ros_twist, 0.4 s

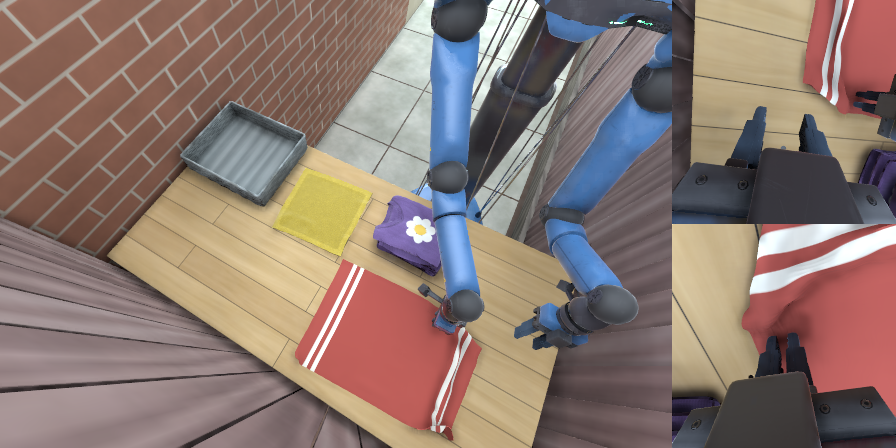R 579 92 14, 0 0 -100, 100 1 0, 11. L 542 281 132, 31 -14 -94, -2 -99 14, 40. Base. Camera 828 -82 977, -34 -23 -91, -50 86 -3

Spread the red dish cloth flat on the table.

right_twist: {linear: {x: -0.001, y: 0.001, z: 0.000}, angular: {x: 0.00, y: 0.00, z: 0.00}}
right_gripper: {position: 0.006}
left_twist: {linear: {x: 0.000, y: 0.000, z: 0.000}, angular: {x: 0.00, y: 0.00, z: 0.00}}
left_gripper: {position: 0.040}
cmd_vel: {linear: {x: 0.000, y: 0.000}, angular: {z: 0.000}}
